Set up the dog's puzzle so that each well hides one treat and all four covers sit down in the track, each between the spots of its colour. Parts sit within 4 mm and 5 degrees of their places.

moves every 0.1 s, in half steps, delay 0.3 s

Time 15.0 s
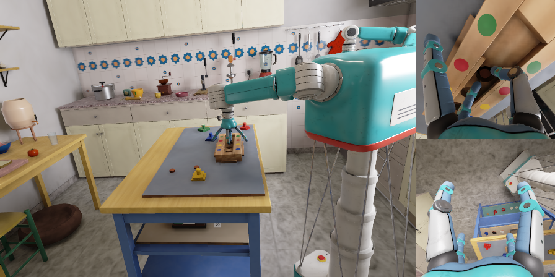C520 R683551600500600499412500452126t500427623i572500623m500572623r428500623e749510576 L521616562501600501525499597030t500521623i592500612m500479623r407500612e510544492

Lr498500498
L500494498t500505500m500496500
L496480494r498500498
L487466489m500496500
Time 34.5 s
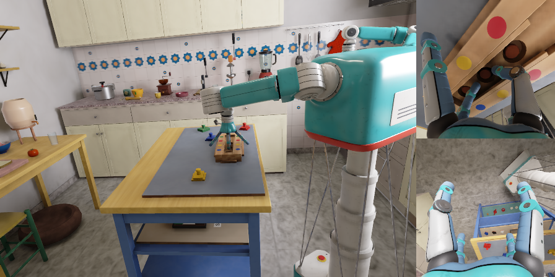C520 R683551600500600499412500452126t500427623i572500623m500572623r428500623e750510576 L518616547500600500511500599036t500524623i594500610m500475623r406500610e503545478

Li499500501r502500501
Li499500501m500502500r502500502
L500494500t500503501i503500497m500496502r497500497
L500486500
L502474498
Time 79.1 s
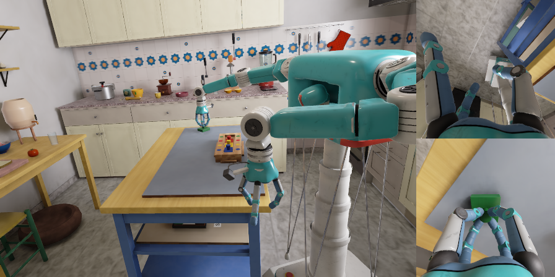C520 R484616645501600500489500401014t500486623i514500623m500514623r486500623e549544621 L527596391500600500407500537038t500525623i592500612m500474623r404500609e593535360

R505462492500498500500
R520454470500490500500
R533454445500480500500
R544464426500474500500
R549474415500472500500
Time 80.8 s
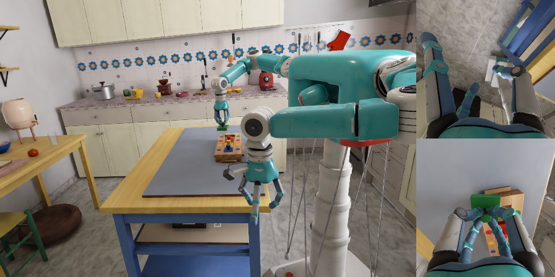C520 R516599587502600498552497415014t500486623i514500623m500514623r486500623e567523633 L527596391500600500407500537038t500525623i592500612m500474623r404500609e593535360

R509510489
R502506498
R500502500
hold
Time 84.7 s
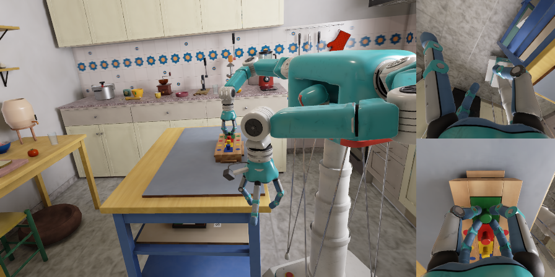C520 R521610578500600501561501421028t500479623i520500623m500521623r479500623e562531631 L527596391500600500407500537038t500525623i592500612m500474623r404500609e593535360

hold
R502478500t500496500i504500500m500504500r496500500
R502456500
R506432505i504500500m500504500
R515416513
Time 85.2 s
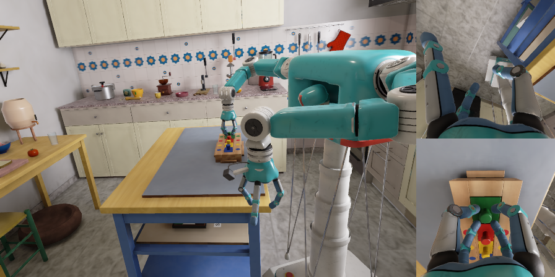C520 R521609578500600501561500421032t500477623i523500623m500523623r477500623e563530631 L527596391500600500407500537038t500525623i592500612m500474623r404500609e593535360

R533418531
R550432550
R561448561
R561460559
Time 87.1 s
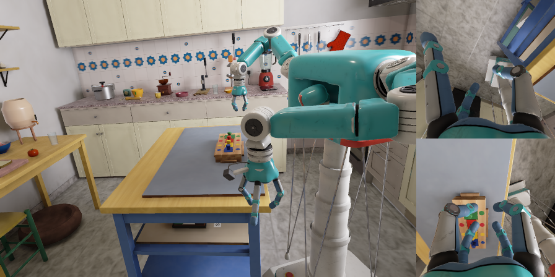C520 R539583595500600501561500421040t500474623i527500623m500527623r474500623e592495631 L527596391500600500407500537038t500525623i592500612m500474623r404500609e593535360

done
